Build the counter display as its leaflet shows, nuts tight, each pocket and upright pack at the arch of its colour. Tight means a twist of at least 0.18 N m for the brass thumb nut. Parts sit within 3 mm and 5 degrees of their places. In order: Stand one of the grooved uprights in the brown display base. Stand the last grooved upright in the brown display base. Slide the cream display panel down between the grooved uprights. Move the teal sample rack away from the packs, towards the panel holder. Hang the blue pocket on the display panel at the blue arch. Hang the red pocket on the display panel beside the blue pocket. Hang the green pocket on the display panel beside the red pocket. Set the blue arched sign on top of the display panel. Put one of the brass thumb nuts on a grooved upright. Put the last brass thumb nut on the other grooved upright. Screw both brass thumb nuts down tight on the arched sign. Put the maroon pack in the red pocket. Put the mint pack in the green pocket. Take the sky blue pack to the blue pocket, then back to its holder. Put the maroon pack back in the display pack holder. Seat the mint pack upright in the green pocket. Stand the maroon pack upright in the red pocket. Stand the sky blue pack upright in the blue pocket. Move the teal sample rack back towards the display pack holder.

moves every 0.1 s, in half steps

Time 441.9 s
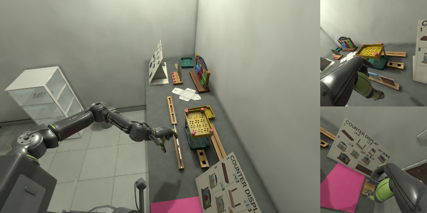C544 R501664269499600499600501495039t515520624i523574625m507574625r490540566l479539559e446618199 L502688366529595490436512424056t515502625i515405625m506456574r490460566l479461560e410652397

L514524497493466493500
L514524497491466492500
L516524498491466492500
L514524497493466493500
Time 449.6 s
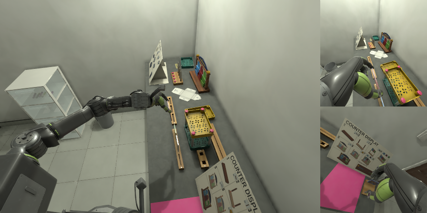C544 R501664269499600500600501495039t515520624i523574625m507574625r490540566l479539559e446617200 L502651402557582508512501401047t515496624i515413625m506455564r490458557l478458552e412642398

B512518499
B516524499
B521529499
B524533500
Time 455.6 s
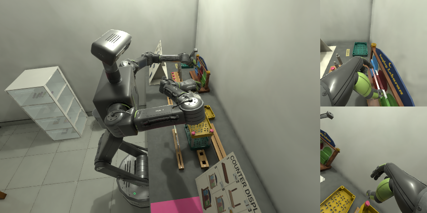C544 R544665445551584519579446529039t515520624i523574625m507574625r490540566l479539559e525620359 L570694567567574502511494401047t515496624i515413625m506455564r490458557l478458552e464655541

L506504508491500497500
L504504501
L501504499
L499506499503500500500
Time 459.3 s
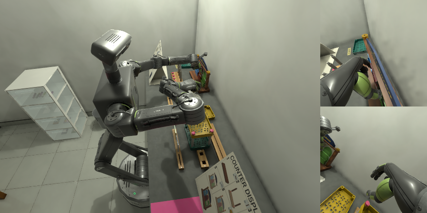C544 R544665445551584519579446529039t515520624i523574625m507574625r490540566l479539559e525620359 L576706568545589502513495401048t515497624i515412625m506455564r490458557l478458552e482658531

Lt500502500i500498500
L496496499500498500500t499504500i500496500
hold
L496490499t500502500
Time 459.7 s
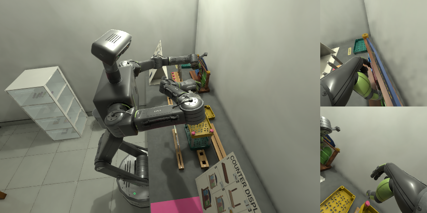C544 R544665445551584519579446529039t515520624i523574625m507574625r490540566l479539559e525620359 L576706568544590502514495401053t515500624i515408625m506455564r490458557l478458552e482658531

L494490497
L494490497
L494490497i500499500m500500501
L496490499
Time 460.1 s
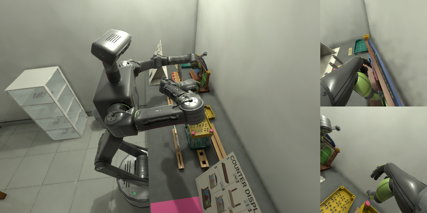C544 R544665445551584519579446529039t515520624i523574625m507574625r490540566l479539559e525620359 L575705567544590502514495401054t515501624i515407625m506455564r490458557l478458552e481657531

L494488500
L493488499e499490504
L489484497
L483478495
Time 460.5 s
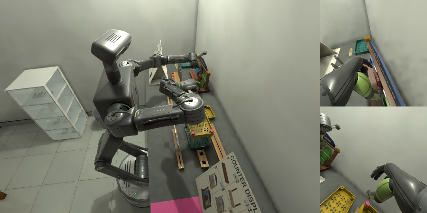C544 R544665445551584519579446529039t515520624i523574625m507574625r490540566l479539559e525620359 L574703568544590502514495401055t515501624i515406625m506455565r490458557l478458552e480656533

R497498497 L473470494
L467460494t500499500m500501503r500501502l500501501
L466450495i500501500m500501505r500500504l501503503
L470446494t500501500i500498500m500501507r500501504l501502504
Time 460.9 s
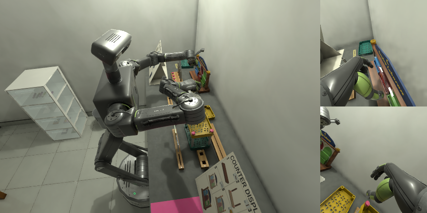C544 R544665445551584519579446529039t515520624i523574625m507574625r490540566l479539559e525620359 L568695567544590502514496401054t515500624i515406625m506456568r490458559l478460553e474653537

L483452495m500500506l500501502
L493464496r500502504l500500502
L497480497r500501505l500500502
Lt500500501m500500501r500501503
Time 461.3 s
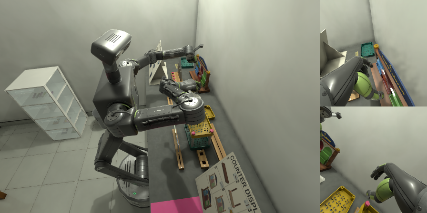C544 R544665445551584519579446529039t515520624i523574625m507574625r490540566l479539559e525620359 L566687566544590502514495401056t515502624i515405625m506456574r490460564l478461556e472651539

L499496499r500500502l500500502
hold
Ll500500502
B496497500
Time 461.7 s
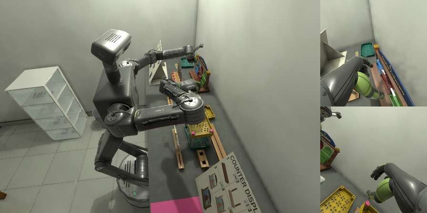C544 R544665445551584519579446529039t515520624i523574625m507574625r490540566l479539559e525620359 L566687567544590502514495401056t515502625i515405625m506457574r490460566l478461558e472651539

Ll501500501 B490492500
B483487500
B476481500
B469476501
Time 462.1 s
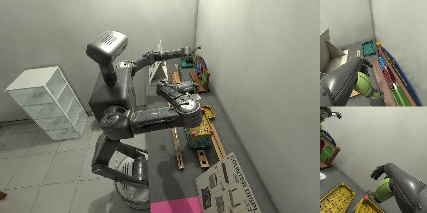C544 R538665440551584519579446529039t515520624i523574625m507574625r490540566l479539559e519620352 L561688561544590502514495401056t515502625i515405625m506457574r490460566l479461559e465651533

B463472501
B459468500
B455465500
B451462501
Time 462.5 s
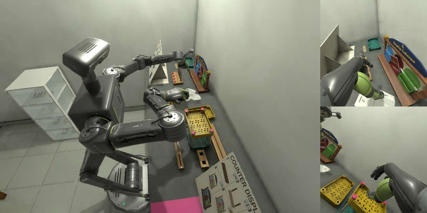C544 R521665424551584519579446529039t515520624i523574625m507574625r490540566l479539559e503620337 L543687546544590502514495401056t515502625i515405625m506457574r490460566l479461559e449651518

B448460501
B447459501
B446458500
B445458500
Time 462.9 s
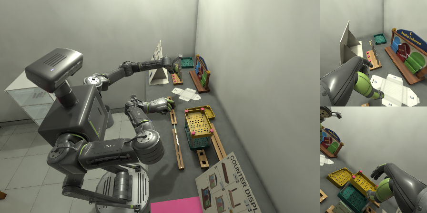C544 R499665404551584519579446529039t515520624i523574625m507574625r490540566l479539559e481620317 L521687526544590502514495401056t515502625i515405625m506457574r490460566l479461559e427651497

B447459501
B449460501
B452463501
B456466500
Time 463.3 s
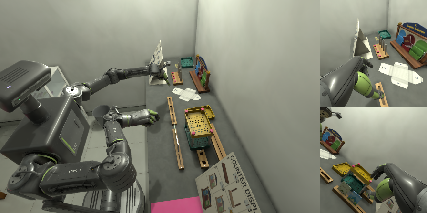C544 R478665385551584519579446530039t515520624i523574625m507574625r490540566l479539559e461620298 L500687506544590502514495401056t515502625i515405625m506457574r490460566l479461559e406651478

B461470500
B466474500
B471478501
B478483501
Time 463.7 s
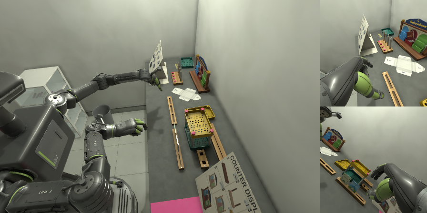C544 R464665372551584519579446530039t515520624i523574625m507574625r490540566l479539559e447620285 L486687493544590502515495401056t515502625i515405625m506457574r490460566l479461559e392651464

B485488500
B492494500
hold
hold
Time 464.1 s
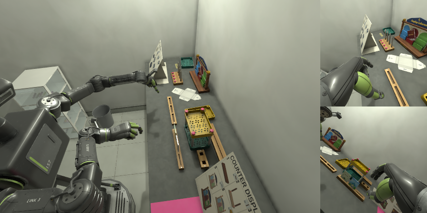C544 R460665368551584519579446530039t515520624i523574625m507574625r490540566l479539559e443620281 L481687489544590502515496401056t515502625i515405625m506457574r490460566l479461559e388651461

hold
hold
hold
hold
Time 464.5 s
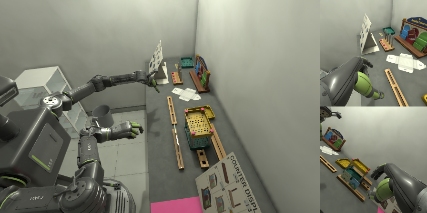C544 R461665368551584519579446530039t515520624i523574625m507574625r490540566l479539559e443620281 L482687490544590502515495401056t515502625i515405625m506457574r490460566l479461559e388651461

hold
hold
hold
hold
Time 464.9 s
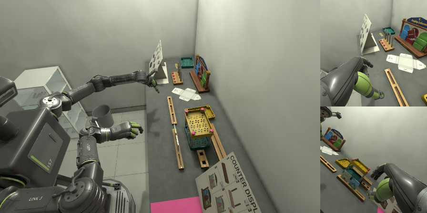C544 R461665368551584519579446530039t515520624i523574625m507574625r490540566l479539559e443620281 L482687490544590502515495401056t515502625i515405625m506457574r490460566l479461559e388651461

L502498483
L508502466
L516510443501502499500
L524514426
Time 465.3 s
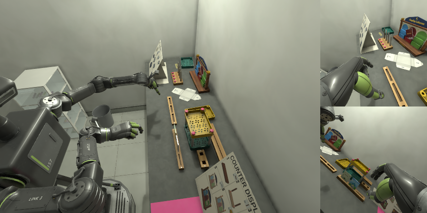C544 R460665368551584519579446530039t515520624i523574625m507574625r490540566l479539559e443620281 L484689483545589502514496401056t515502625i515405625m506457574r490460566l479461559e390652460

L530516410503502500500
L533518404504502498500
L532518403e544514465
L532518403501502499500
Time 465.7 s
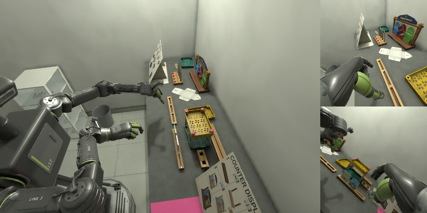C544 R461665368551584519579446530039t515520624i523574625m507574625r490540566l479539559e443620281 L491694463545589503513497401056t515502625i515405625m506457574r490460566l479461559e399656453

L533516404503502497500
L532520403
L530518404501502499500
L533518402503504497500
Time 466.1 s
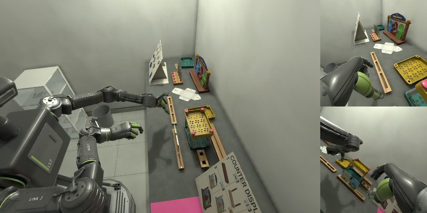C544 R461665368551584519579446530039t515520624i523574625m507574625r490540566l479539559e443620282 L499698442547588504511498401056t515502625i515405625m506457574r490460566l479461559e409661442

L533518404e547510437
L530518404501502499500e544508434
L529516409503502497500e542508430
L526516417e538504431
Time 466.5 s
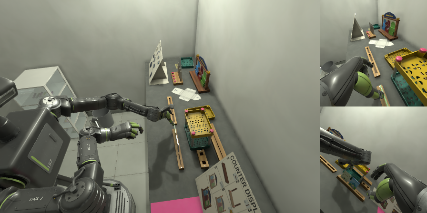C544 R461665368551584519579446530039t515520624i523574625m507574625r490540566l479539559e443620282 L507703422548588505510500400056t515502625i515405625m506457574r490460566l479461559e418663428

L520510439
L512504459
L504500482501502499500
L500498494
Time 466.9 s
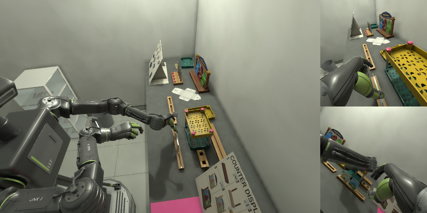C544 R461665368551584519579446530039t515520624i523574625m507574625r490540566l479539559e443620282 L510705412549587505509501400056t515502625i515405625m506457574r490460566l479461559e422663420

L497498500500500500500
hold
L497498500
L497508500
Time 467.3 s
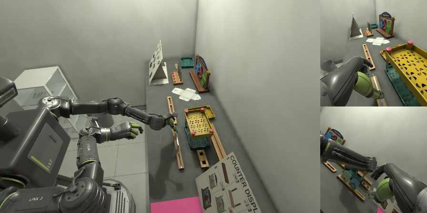C544 R461665368551584519579446530039t515520624i523574625m507574625r490540566l479539559e443620282 L510705412549587505509501400056t515502625i515405625m506457574r490460566l479461559e422664420

L494520500
L494528500
L494528500
L494522500
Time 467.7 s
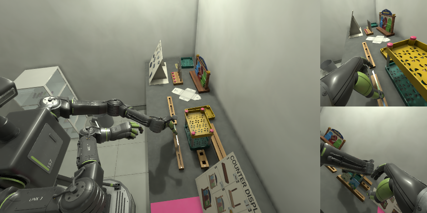C544 R461665368551584519579446530039t515520624i523574625m507574625r490540566l479539559e443620282 L509711413548587505509501400056t515502625i515405625m506457574r490460566l479461559e421666419

L497516500
L499512499
L497508497
L497502497
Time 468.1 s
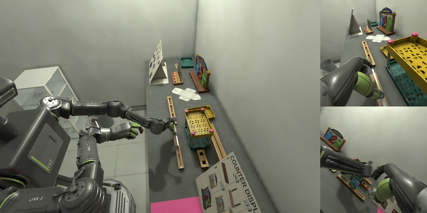C544 R461665368551584519579446530039t515520624i523574625m507574625r490540566l479539559e443620282 L509714413548587505509501400056t515502625i515405625m506457574r490460566l479461559e420668419

hold
hold
hold
L498496496t500490500i500514501
hold
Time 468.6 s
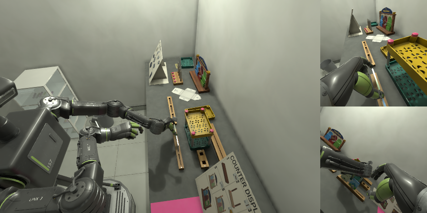C544 R461665368551584519579446530039t515520624i523574625m507574625r490540566l479539559e443620282 L509714412548587505509501400048t515497625i515411626m506457574r490460566l479461559e420668418

L498496496t500490499
L497498494500500503500t500501500i500501500
Lt500496500i500505500m500500498r500500498l500500499
L497496497500500500500t501495501i501506500m500500497r500500497l500500497
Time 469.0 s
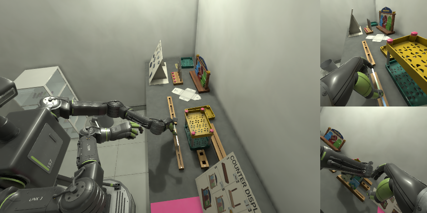C544 R461665368551584519579446530039t515520624i523574625m507574625r490540566l479539559e443620282 L509714412547588505509501400048t515497624i515412626m506457574r490460566l479461559e421668418

L499496499t500493500i500508500m500500497
L499498499t501493500m500500497r500500497
Lm500500497r500500497l501499498
Lm500500497l501499498
Lm500500497r500500497l500499498
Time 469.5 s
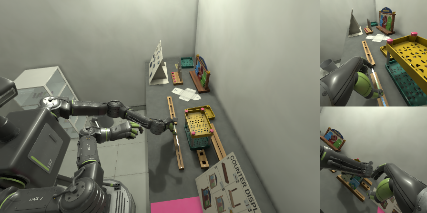C544 R461665368551584519579446530039t515520624i523574625m507574625r490540566l479539559e443620282 L509714412548588505509501400047t515496624i515413625m506456569r491460561l479460555e421668418

L497492497
L497486497t500493500i501508500m500500497r499499498l500500498
L499478499
L499474499
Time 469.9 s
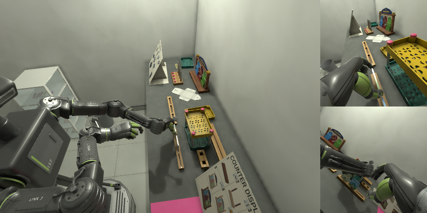C544 R461665368551584519579446530039t515520624i523574625m507574625r490540566l479539559e443620282 L509712412548588505509501400047t515497624i515413625m506456565r490459559l479460553e421667418

L497466497t500493501m500499499r500499499l500499499
L496460499
L496454507e503478514
L492454517500500497500e499478524
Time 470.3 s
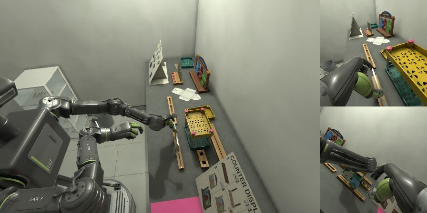C544 R461665368551584519579446530039t515520624i523574625m507574625r490540566l479539559e443620282 L509703413548588505509501400047t515497625i515413625m506456564r490458558l478459552e421663422

L485462539
L479472560501500496500
L472484576500498494500
L470488587501498493500
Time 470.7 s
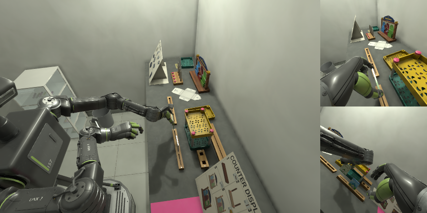C544 R461665368551584519579446530039t515520624i523574625m507574625r490540566l479539559e443620282 L505698425551586505509501400047t515497625i515413625m506456564r490458558l478459552e416662431

L470492590501498493500e455496565
L471492588501498493500e453492561
L471492583501500493500e455492553
L474490574500500494500
